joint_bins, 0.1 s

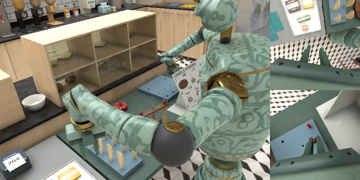R joints 96 83 -125 92 -138 96 -60, 287 -612 111, -33 -36 -87, -74 68 0, 12. L joints 118 70 -108 98 134 -107 6, 460 405 323, 5 -7 -100, -82 -58 0, 30. Torso joints 371. Base. Camera 129 901 853, 27 -84 -48, -96 -27 -7

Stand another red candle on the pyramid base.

135 127 131 138 122 145 124 0 128 128 128 128 128 128 128 70 128 128 128 128
